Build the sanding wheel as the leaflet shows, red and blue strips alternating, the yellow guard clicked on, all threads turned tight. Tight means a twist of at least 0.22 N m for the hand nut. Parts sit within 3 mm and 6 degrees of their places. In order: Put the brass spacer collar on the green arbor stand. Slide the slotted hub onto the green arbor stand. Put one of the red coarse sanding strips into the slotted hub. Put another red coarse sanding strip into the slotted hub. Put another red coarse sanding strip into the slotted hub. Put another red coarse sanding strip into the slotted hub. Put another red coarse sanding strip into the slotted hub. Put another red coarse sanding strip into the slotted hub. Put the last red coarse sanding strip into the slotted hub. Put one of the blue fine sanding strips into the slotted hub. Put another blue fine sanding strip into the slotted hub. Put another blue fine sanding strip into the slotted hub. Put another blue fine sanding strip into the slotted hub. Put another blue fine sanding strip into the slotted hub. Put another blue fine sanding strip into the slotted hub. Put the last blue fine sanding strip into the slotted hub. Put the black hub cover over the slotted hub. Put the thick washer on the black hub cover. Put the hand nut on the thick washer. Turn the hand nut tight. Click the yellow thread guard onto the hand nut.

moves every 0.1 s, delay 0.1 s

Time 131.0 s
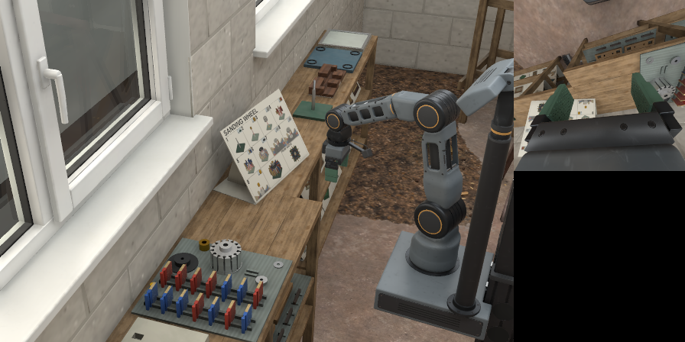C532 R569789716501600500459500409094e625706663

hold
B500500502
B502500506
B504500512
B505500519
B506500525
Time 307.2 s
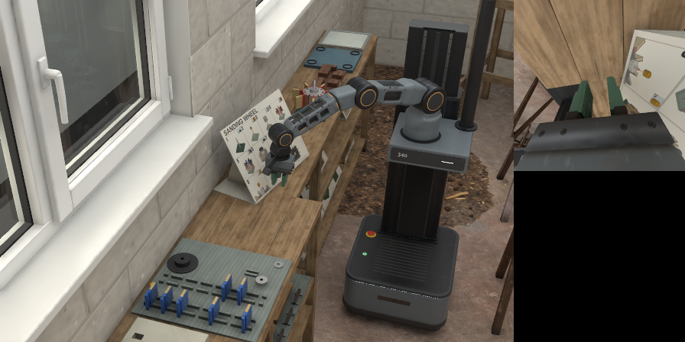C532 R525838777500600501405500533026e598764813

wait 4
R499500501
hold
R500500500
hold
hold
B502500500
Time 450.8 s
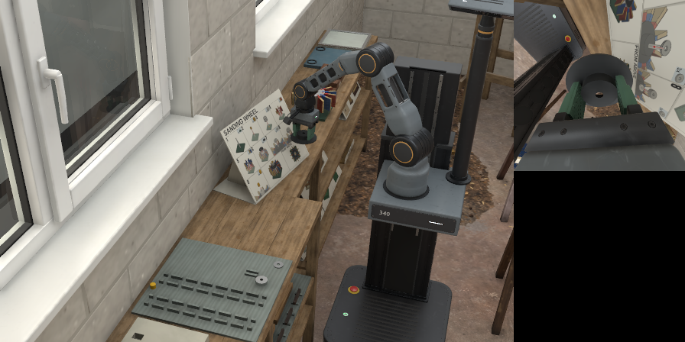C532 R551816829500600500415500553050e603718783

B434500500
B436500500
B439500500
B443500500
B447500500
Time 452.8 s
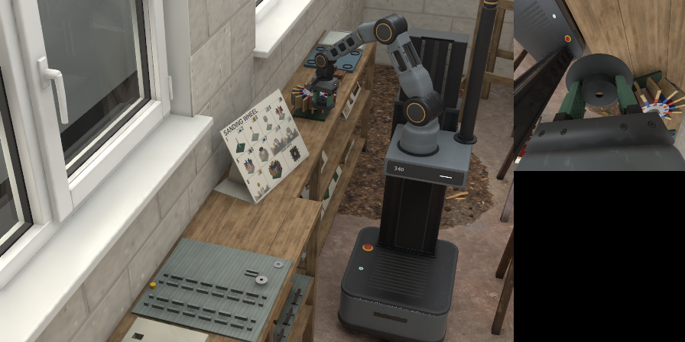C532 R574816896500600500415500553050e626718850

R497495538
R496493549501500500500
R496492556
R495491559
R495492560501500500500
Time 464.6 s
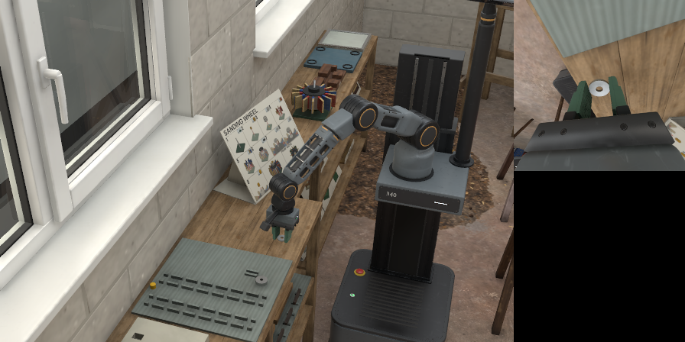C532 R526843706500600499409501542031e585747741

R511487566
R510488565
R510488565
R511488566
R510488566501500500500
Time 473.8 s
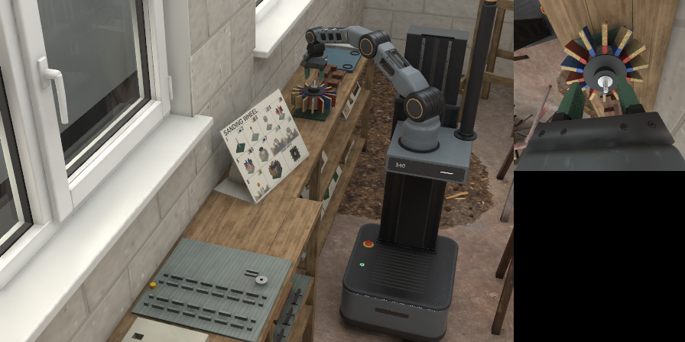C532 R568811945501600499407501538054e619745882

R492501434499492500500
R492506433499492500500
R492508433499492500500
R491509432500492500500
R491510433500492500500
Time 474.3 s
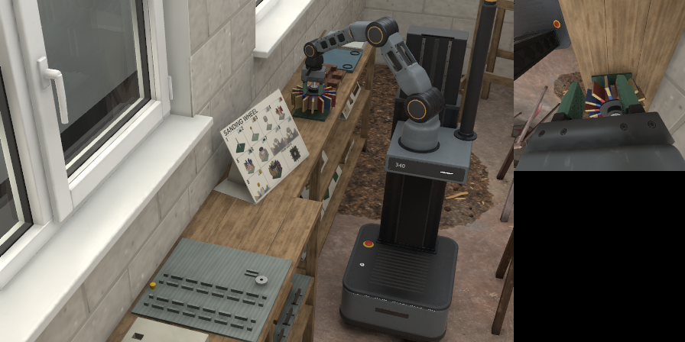C532 R564813910501600499403501524054e621725863

R491511433499492500500
R491511434499492500500
R491512434499492500500
R490512433499492500500
R489512434499492500500
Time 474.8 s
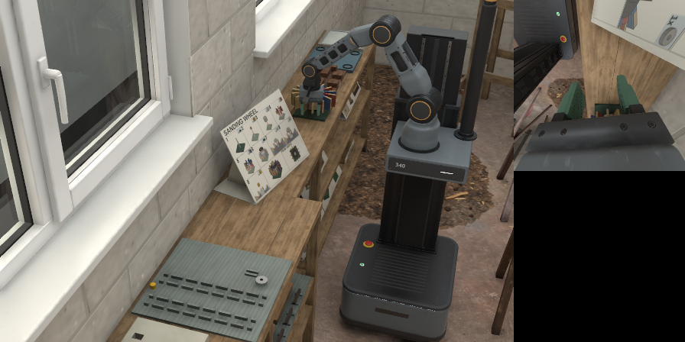C532 R559819874501600499400501509054e621718847

R488513433500492500500
R488513434500492500500
R489514433499492500500
R488513434499492500500
R488513434499492500500
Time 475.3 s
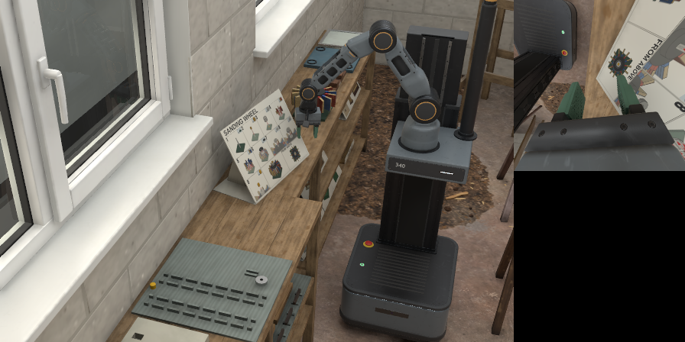C532 R554826838501600500400501494054e616719834

R487513433499492500500
R488514433499492500500
R488514434499492501500
R487514433499492501500
R487513434499492500500
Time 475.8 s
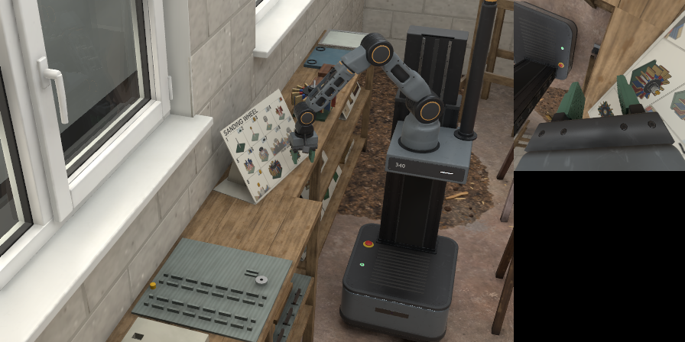C532 R548833803501600500402501479054e609725818

R487513433499492500500
R488514434500492500500
R488514434500492500500
R488514433499492501500
R488514434499492501500
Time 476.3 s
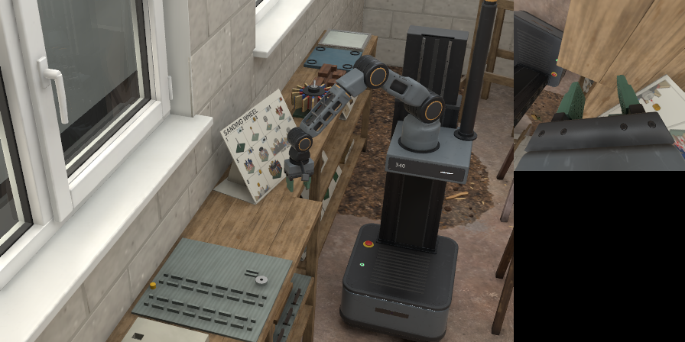C532 R542840768501600500406501465054e603738800

R488513437499492500500
R489512442499493500500
R492509455499495500500
R494507469500497501500
R496504485500498501500
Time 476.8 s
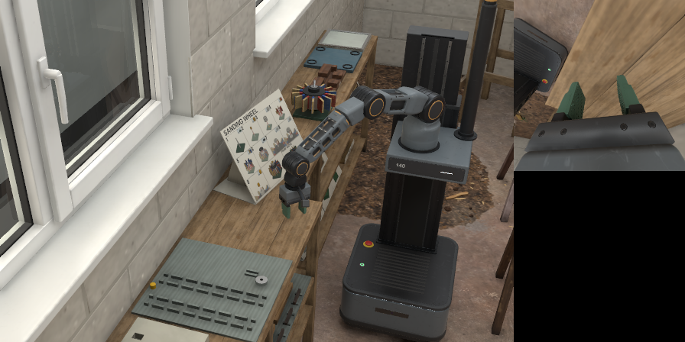C532 R537846739501600500411501454054e600760785

hold
R499500500499500500500
hold
hold
B505500500
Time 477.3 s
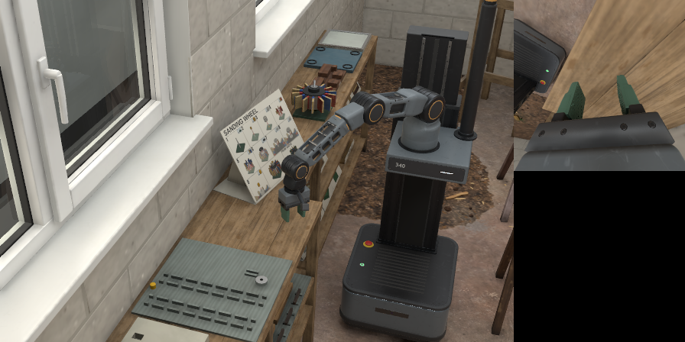C532 R536847736501600499412500453054e599764783

B515500500
B527500500
B537500499
B546500499
B554500499
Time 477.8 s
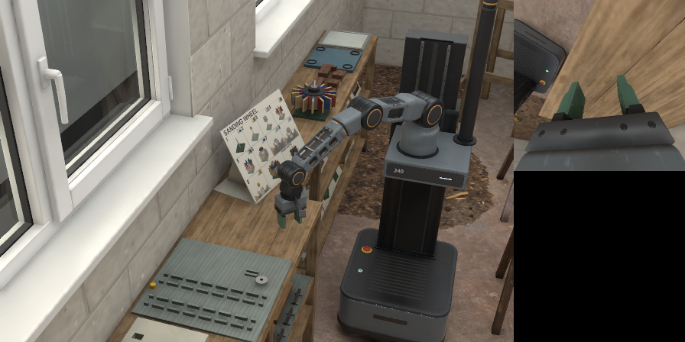C532 R532846724501600499412500453054e596764773

B561500499
B565500498
B567500498
B567500498
B567500499
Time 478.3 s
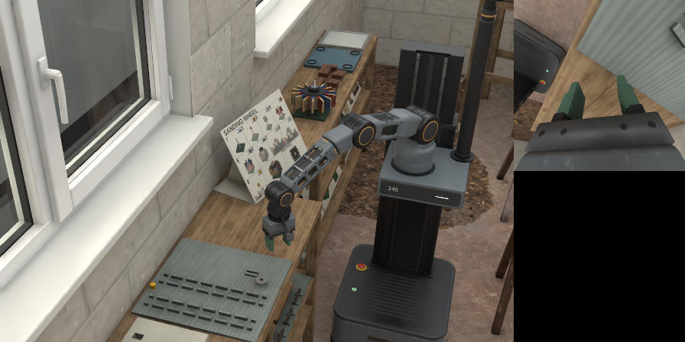C532 R521846693501600499412500453054e585764743

B563500499
B557500499
B549500499
B540500499
B530500499
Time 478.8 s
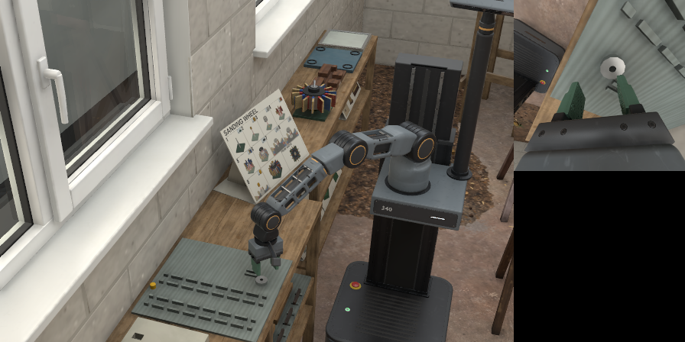C532 R511847664501600500411500454054e575764712

B520500500
B509500500
hold
hold
hold
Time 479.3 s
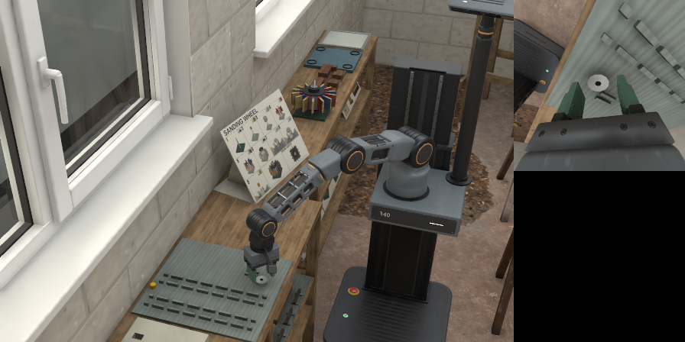C532 R508846658501600499411500454054e572764704

hold
hold
R501503501500506500500
R501506503500511500500
R501509503501512500500
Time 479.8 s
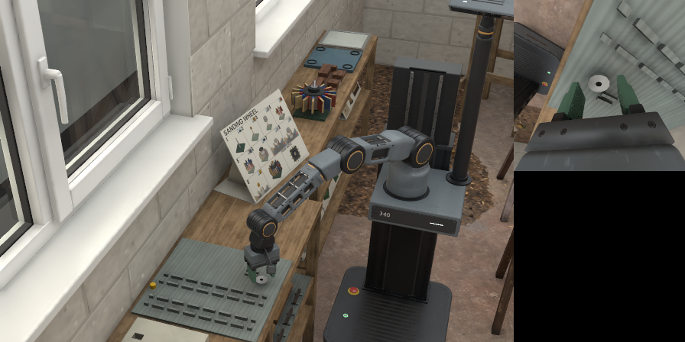C532 R509847658501600499409500459054e572764704

R501511502501510500460
R501513501500506500460
R500513501500502500460
R500509501
hold
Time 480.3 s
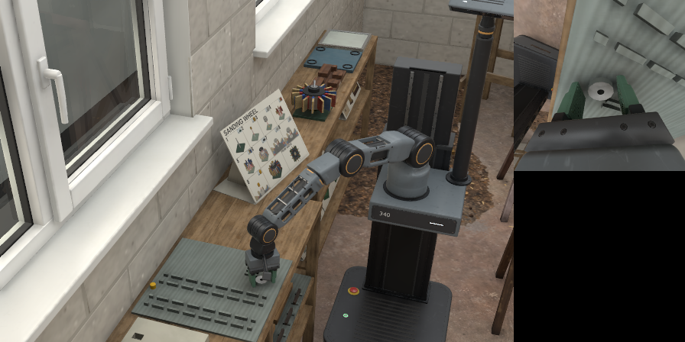C532 R509854659501600500405501470048e571767704

R501499500499500500460
R500499500499500500464
hold
hold
hold
R501491501500499500500
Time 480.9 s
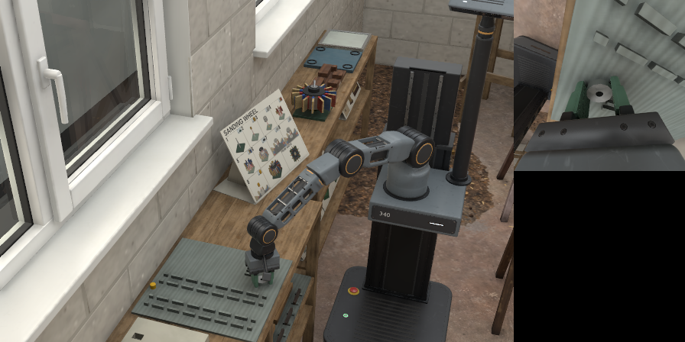C532 R509854659501600500405500470036e571768704

R502482505500497500500
R504478517500493500500
R507480531501487500500
R510481546501480500500
R513483556500476500500
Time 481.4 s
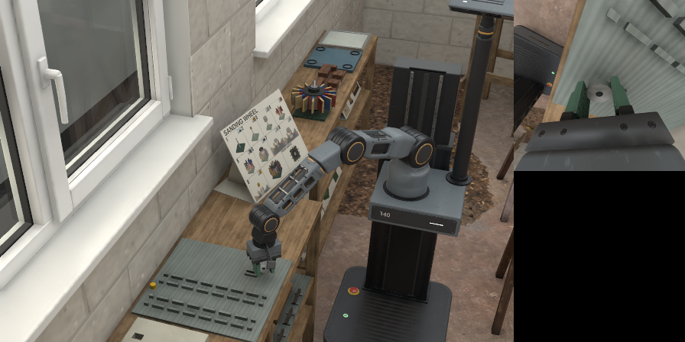C532 R511846666500600500408500460036e573756708

R514485562500474500500
R515487564501473500500
R515489564501472500500
R515489565501472499500
R514489565501472499500
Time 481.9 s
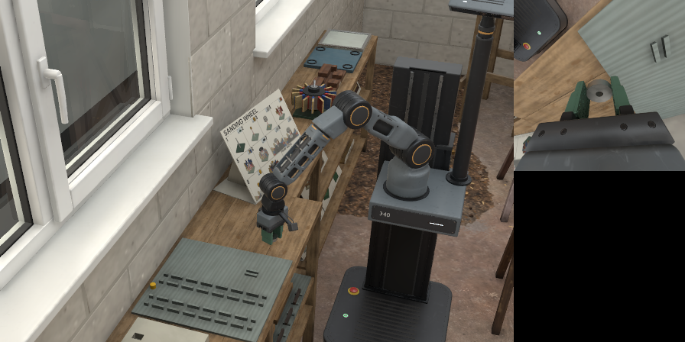C532 R518838699500600499438499422036e578734724

R514489564501472500500
R515490565501472500500
R515490565501472500500
R514490565501472500500
R514490564501472500500
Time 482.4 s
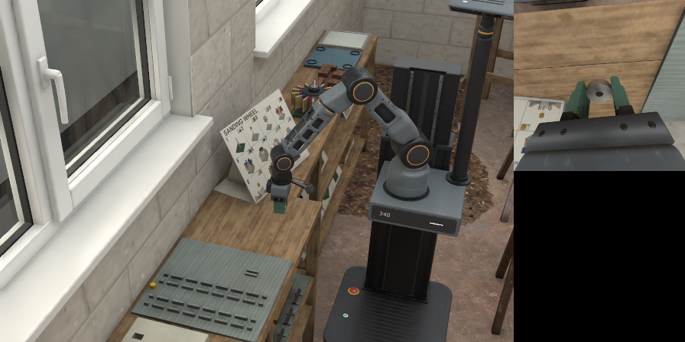C532 R526833733500600499485499401036e585722741

R513491560501474499500
R512492553501478499500
R509494540501483500500
R505496526501489500500
R502497513501494500500
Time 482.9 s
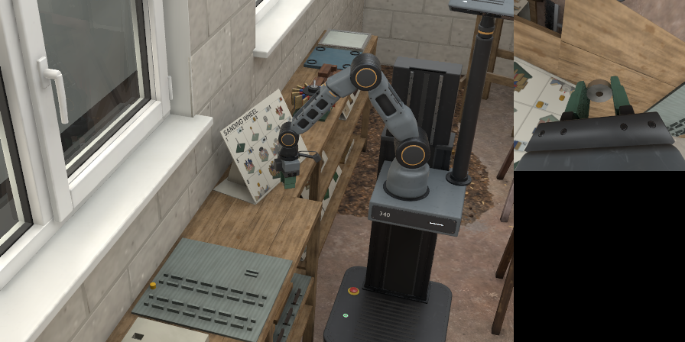C532 R533828762500600499528499404036e591718754

R500499504
hold
hold
B498500500
B490500500
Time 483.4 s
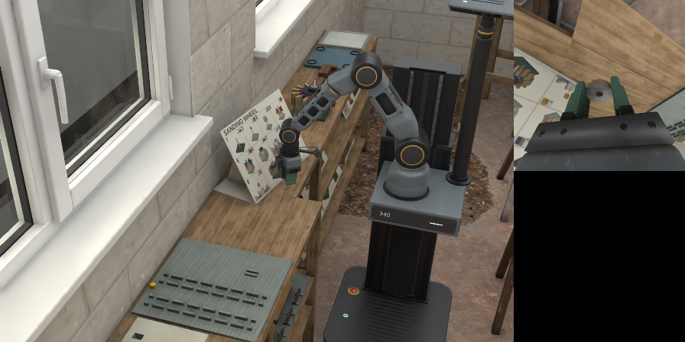C532 R533828765501600500533500406036e592717755

B479500500
B468500501
B459500501
B451500501
B443500501
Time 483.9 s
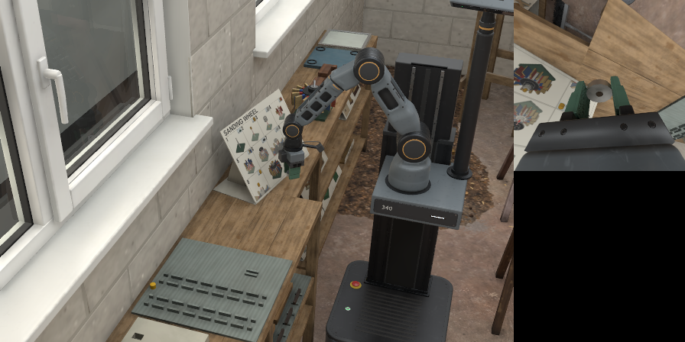C532 R537828777501600500533500406036e596717767

B437500502
B434500502
B433500502
B434500502
B436500502
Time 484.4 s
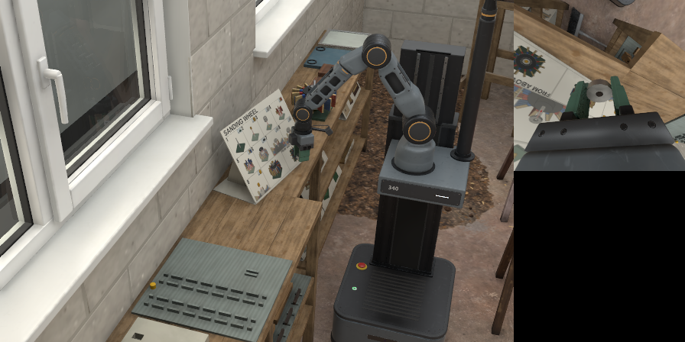C532 R548828808501600500533500406036e607717799

B439500502
B445500501
B453500501
B463500501
B473500501
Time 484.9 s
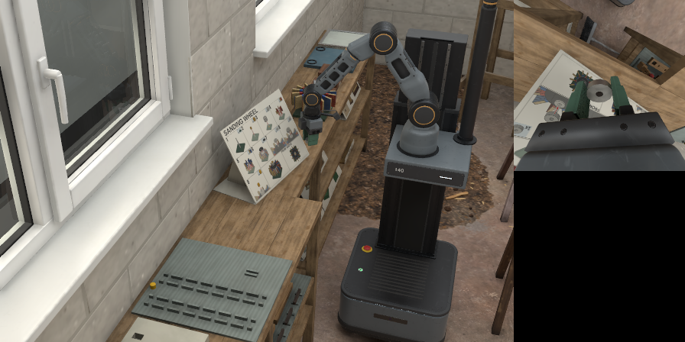C532 R558828837500600500534500406036e616717828

B484500500
hold
hold
hold
hold
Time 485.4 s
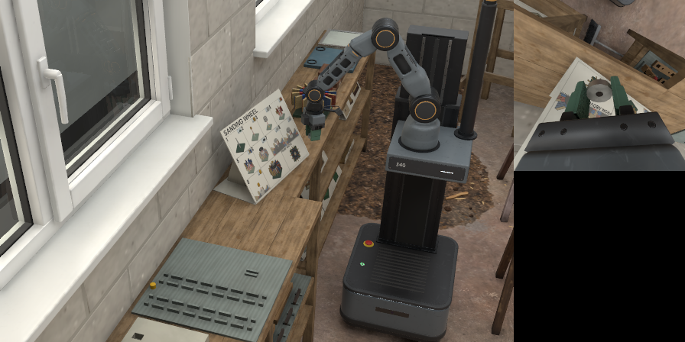C532 R560828844500600500534500406036e619717835

R501498510500496500500
R502495521500491500500
R503492536500485500500
R504490547501481500500
R504489556501478500500
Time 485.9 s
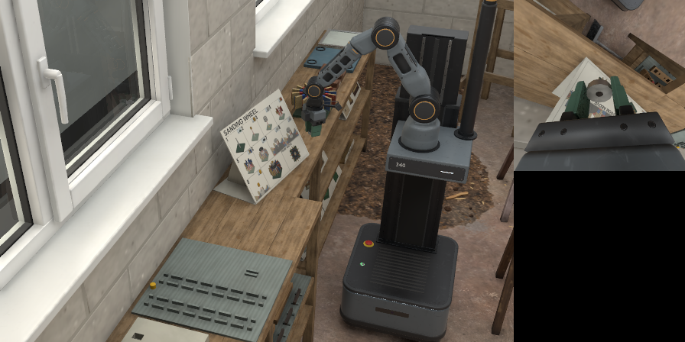C532 R561826853500600500546500411036e620717839

R505488561501475500500
R505488562501474500500
R505487562501474500500
R505487562501475499500
R506487563501475499500
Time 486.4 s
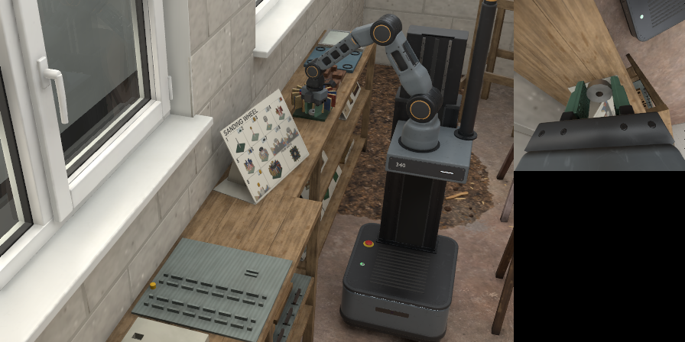C532 R563820884500600500580500440036e622719851

R505488562501474500500
R505488562501474500500
R505487563501474500500
R505487562501474500500
R505488562501474500500
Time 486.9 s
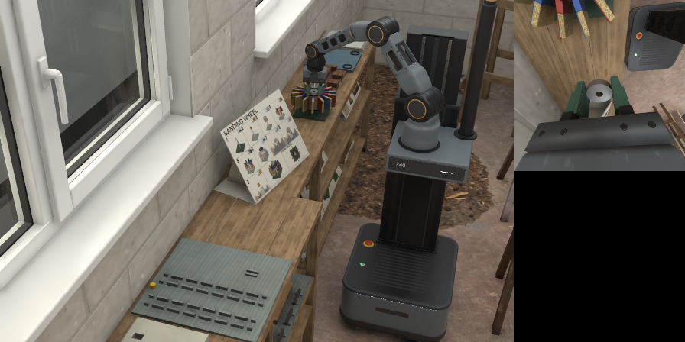C532 R566813918500600500599500484036e622726865

R505488561500475500500
R505489557500477500500
R504491549501480500500
R502493536501484500500
R501495523501490500500
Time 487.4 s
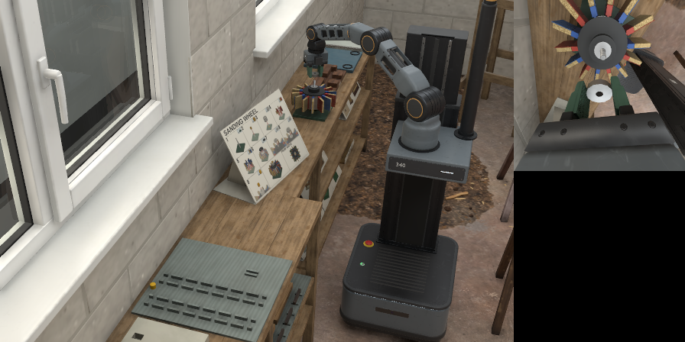C532 R569807949500600500596500527036e620744882

R501497511501495500500
hold
hold
hold
R500509500
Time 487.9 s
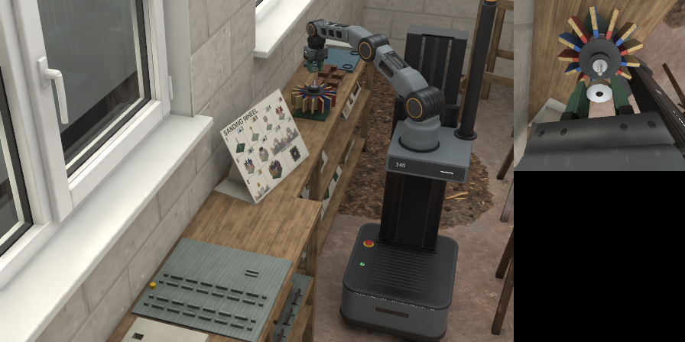C532 R569806955500600501593500536036e619751886

R500518500
R501522500
R501519499499500500500
R501515499
R500511500
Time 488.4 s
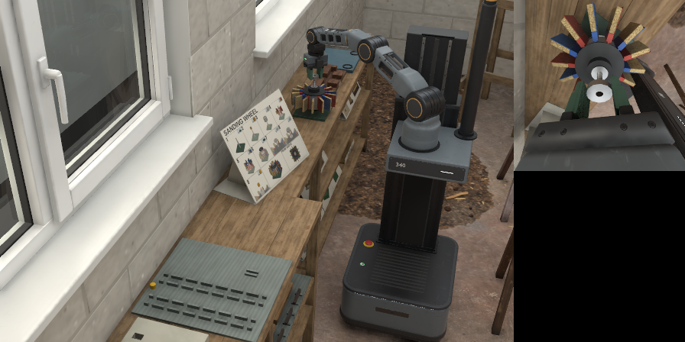C532 R569815955500600500593500536036e619752887

hold
R500501500
hold
hold
R500505500
R499512500
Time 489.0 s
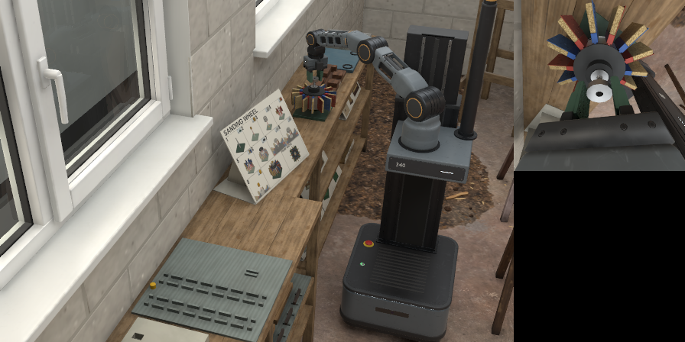C532 R569817955500600500593500536036e618753887

R499513500
R500509500
R500505500
hold
hold
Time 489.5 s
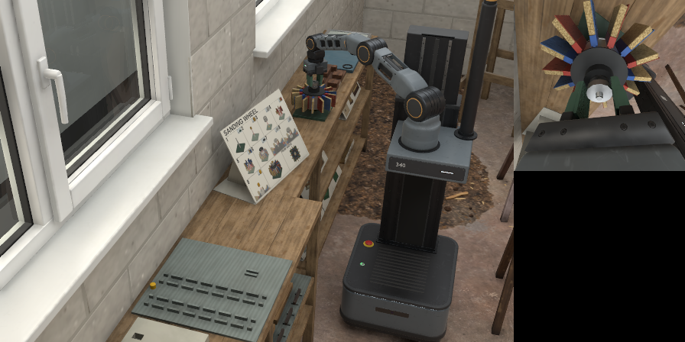C532 R569822955500600500593500536036e618755888

R499501501500515500500
R499501500500532500500
R499501500500544500500
R499501500500551500500
R499501500500554500500
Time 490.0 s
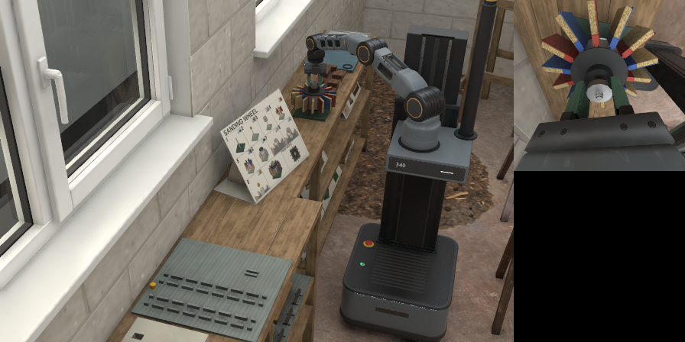C532 R569822955500600500599500488036e618755888

R499501500500555500500
R499501500500554500500
R499501500500554501500
R499500500500555501500
R498500500500554501500
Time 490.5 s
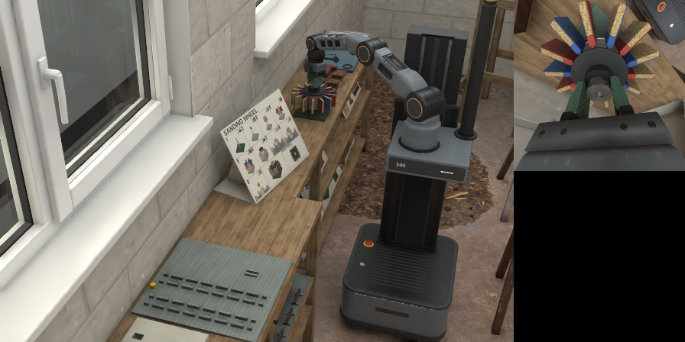C532 R570822955501600500544500410036e618755888

R498500500500554501500
R499500500500554501500
R499500500500554501500
R498500500500554501500
R499500500500555501500
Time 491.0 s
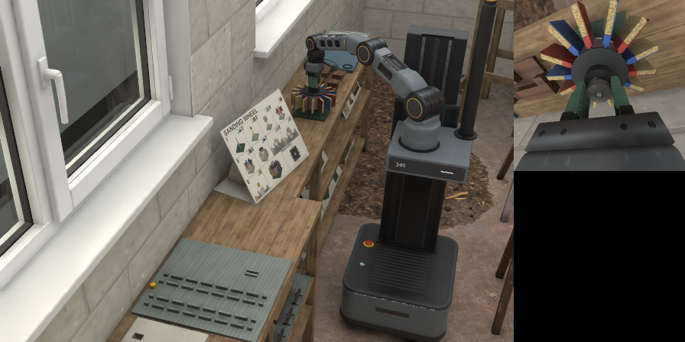C532 R570822955501600500448500414036e618755888

R499500500500555501500
R499500500500554501500
R499500500500554501500
R499500501500554501500
R499500501500553501500
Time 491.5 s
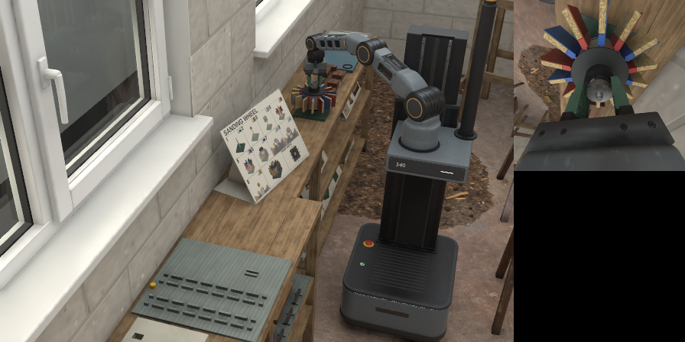C532 R569822955501600499400501498036e618755888

R499500501501554501500
R499500501501554501500
R499500501501554501500
R499500501501553501500
R499500501501553501500
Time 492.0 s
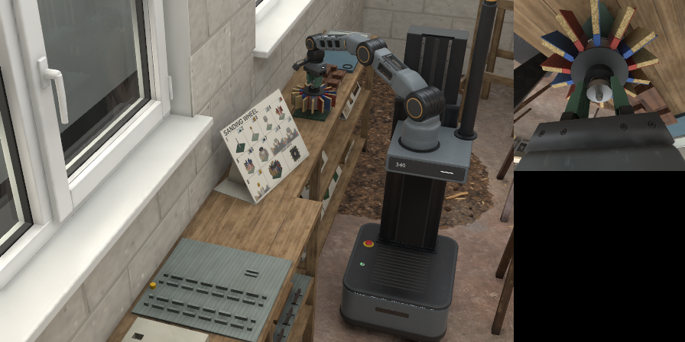C532 R569822955501600499444501583036e618755888

R499500501501554501500
R499500501501554501500
R499500501501553501500
R499500501501547501500
R499500500501538501500
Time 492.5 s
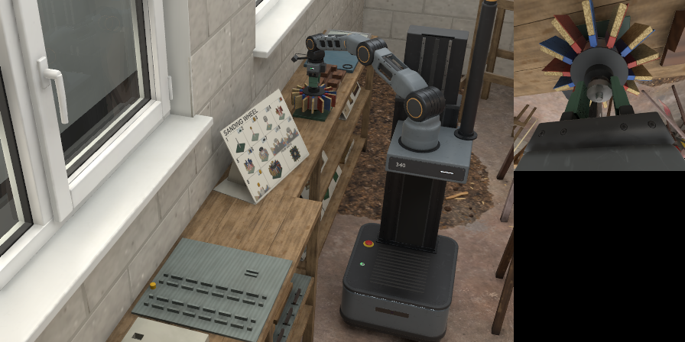C532 R569822955500600499539500592036e618755888

R499500500501523500500
hold
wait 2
R499500500500499500510
R499500500500499500508
hold
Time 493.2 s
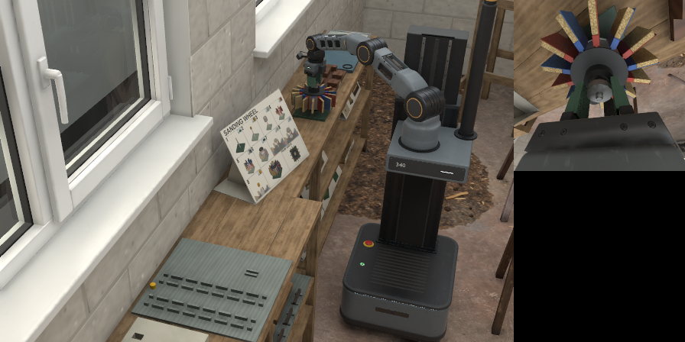C532 R569822955500600500563500578036e618755888

hold
hold
R501500500500500500500
R500500500500492500500
R500500500500477500500
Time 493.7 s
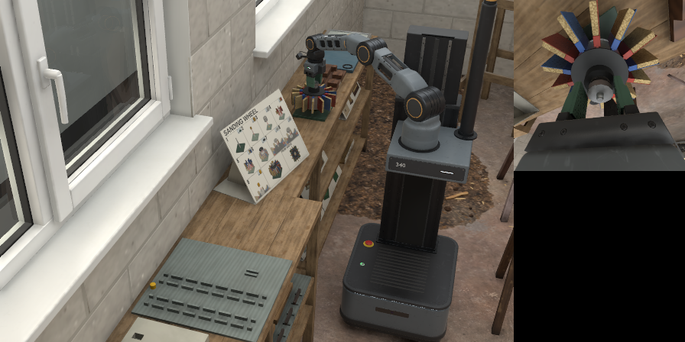C532 R569822955500600500561500579044e618755888

R500500500500463500500
R500500500501453500500
R500500500501448500500
R500499499500446499500
R501500500500446499500
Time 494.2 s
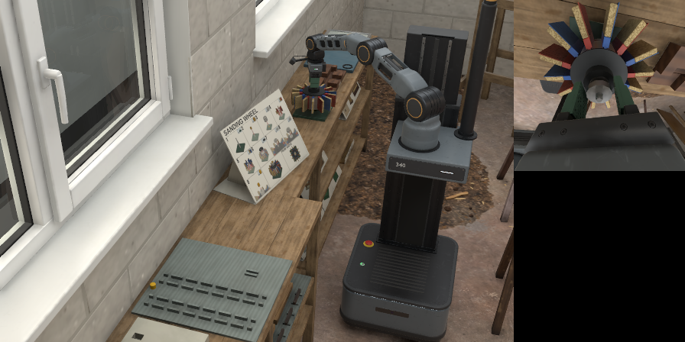C532 R569822955500600500487500599044e618755888

R501500500500447500500
R500500500500447500500
R500500500500447500500
R500500500500446500500
R500500500500446500500
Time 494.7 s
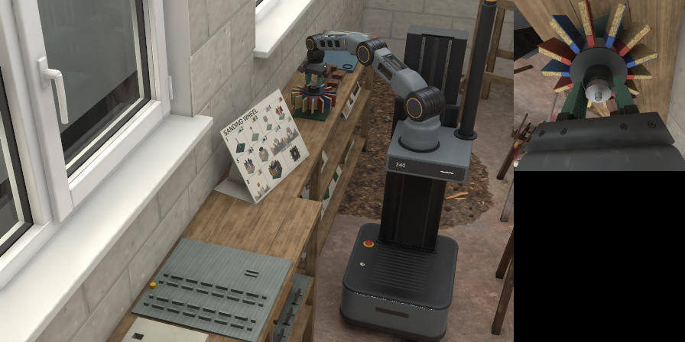C532 R569822955500600499410500543044e618755888

R500500500501446500500
R500500500501447500500
R500499500500447499500
R500500500500446499500
R500500500500446500500
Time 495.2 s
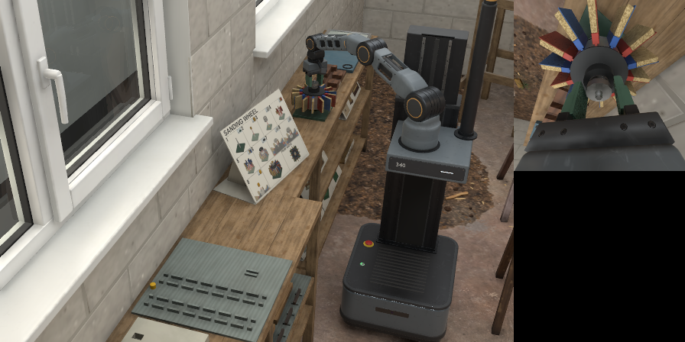C532 R569822955501600499415500448044e618755888

R500499500501447500500
R500499500501446500500
R500500499500446500500
R501500500500447500500
R500500500500447500500
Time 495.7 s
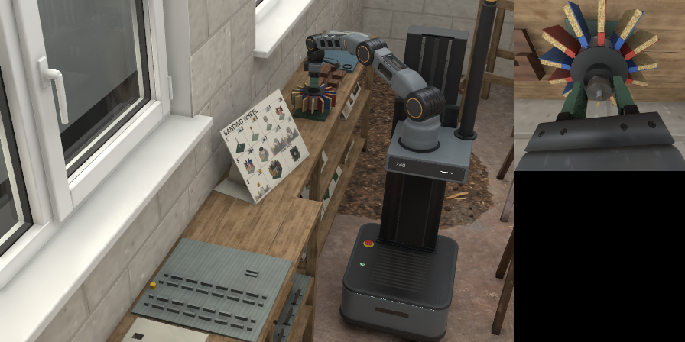C532 R569822955500600500499500400044e618755888

R500500500501447500500
R500500500501446500500
R500500500501446499500
R500500500500447499500
R500500499500446500500
